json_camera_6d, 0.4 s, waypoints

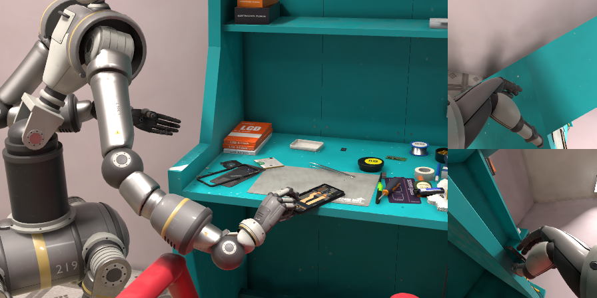R 158 131 1556, 80 1 60, 17 -96 -20, 24, tips 13 21 105, 20 58 105, 6 58 105, -8 34 55, -18 33 50. L -170 -86 1979, 73 17 -66, -64 -17 -75, 81, tips 13 10 103, 18 -89 104, 3 -89 105, -11 -90 102, -24 -88 86. Camera 1407, -3 -94 -34
{"right": {"position": [0.158, 0.131, 1.556], "rotation": [-0.580, -0.264, 0.771, 0.169, -0.964, -0.203], "gripper": 0.024, "thumb": [0.013, 0.021, 0.105], "index": [0.020, 0.058, 0.105], "middle": [0.006, 0.058, 0.105], "ring": [-0.008, 0.034, 0.055], "little": [-0.018, 0.033, 0.050]}, "left": {"position": [-0.170, -0.086, 1.979], "rotation": [0.238, -0.971, 0.015, -0.640, -0.168, -0.750], "gripper": 0.081, "thumb": [0.013, 0.010, 0.103], "index": [0.018, -0.089, 0.104], "middle": [0.003, -0.089, 0.105], "ring": [-0.011, -0.090, 0.102], "little": [-0.024, -0.088, 0.086]}}

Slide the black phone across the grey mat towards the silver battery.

{"right": {"position": [0.127, 0.128, 1.532], "rotation": [-0.580, -0.264, 0.771, 0.169, -0.964, -0.204], "gripper": 0.025, "thumb": [0.012, 0.020, 0.104], "index": [0.020, 0.058, 0.105], "middle": [0.005, 0.059, 0.105], "ring": [-0.008, 0.034, 0.055], "little": [-0.018, 0.033, 0.050]}, "left": {"position": [-0.171, -0.086, 1.979], "rotation": [0.240, -0.971, 0.014, -0.639, -0.169, -0.751], "gripper": 0.081, "thumb": [0.013, 0.010, 0.103], "index": [0.018, -0.089, 0.104], "middle": [0.003, -0.089, 0.105], "ring": [-0.011, -0.090, 0.102], "little": [-0.024, -0.088, 0.086]}}
